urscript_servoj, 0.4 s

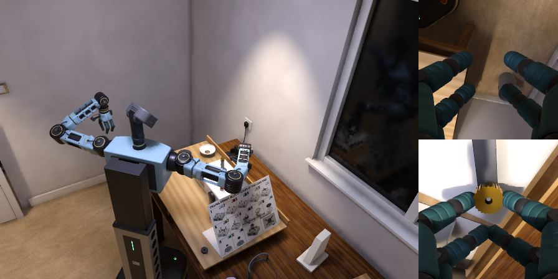R joints 97 105 -102 110 86 -86 21, 332 -510 233, 0 0 -100, 96 -27 0, 21, tips 18 -18 130, 19 19 130, -19 6 126, -19 -6 126. L joints 115 92 -88 125 -75 112 96, 330 371 400, 0 0 -100, 49 87 0, 28, tips 19 22 131, 19 -22 131, -19 -21 131, -19 21 131. Torso joints 760. Base. Camera -1129 -682 1607, 77 20 -60, 27 -96 3
servoj([1.6993, 1.8363, -1.7796, 1.9198, 1.5074, -1.4978, 0.3619]) # right
rq_move(207) # right
set_thumb([0.018, -0.018, 0.130]) # right
set_index([0.019, 0.019, 0.130]) # right
set_middle([-0.019, 0.006, 0.126]) # right
set_ring([-0.019, -0.006, 0.126]) # right
servoj([2.0075, 1.6054, -1.5368, 2.1739, -1.3051, 1.9617, 1.6745]) # left
rq_move(192) # left
set_thumb([0.019, 0.022, 0.131]) # left
set_index([0.019, -0.022, 0.131]) # left
set_middle([-0.019, -0.021, 0.131]) # left
set_ring([-0.019, 0.021, 0.131]) # left
set_torso([0.760])
set_base([0.000, 0.000, 0.0000])

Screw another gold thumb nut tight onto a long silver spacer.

servoj([1.7060, 1.8837, -1.7856, 2.0007, 1.4976, -1.5043, 1.4411]) # right
rq_move(241) # right
set_thumb([0.018, 0.001, 0.123]) # right
set_index([0.019, -0.007, 0.118]) # right
set_middle([-0.019, -0.006, 0.119]) # right
set_ring([-0.019, 0.006, 0.119]) # right
servoj([2.0077, 1.6040, -1.5368, 2.1719, -1.3052, 1.9621, 1.6739]) # left
rq_move(191) # left
set_middle([-0.019, -0.022, 0.131]) # left
set_ring([-0.019, 0.021, 0.130]) # left
set_base([0.000, 0.000, -0.0002])
